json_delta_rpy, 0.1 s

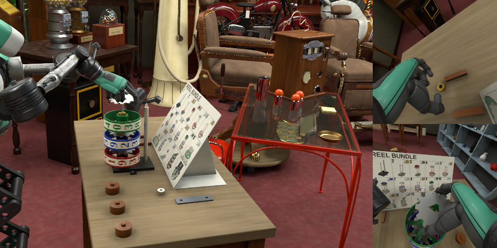R 525 -131 264, 28 34 -90, 85 -51 7, 80, tips 16 -1 125, 24 98 125, 6 90 125, -10 43 56, -22 42 51. L 597 126 33, 1 1 -100, 19 -98 -1, 28, tips 16 -17 107, 16 -76 108, 6 -44 74, -10 -40 66, -22 -39 60. Base. Camera 308 -1595 736, 28 89 -35, 96 -28 5

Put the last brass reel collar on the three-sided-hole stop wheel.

{"right": {"position": {"x": 0.4, "y": 3.2, "z": -1.0}, "grip": 0.68}}
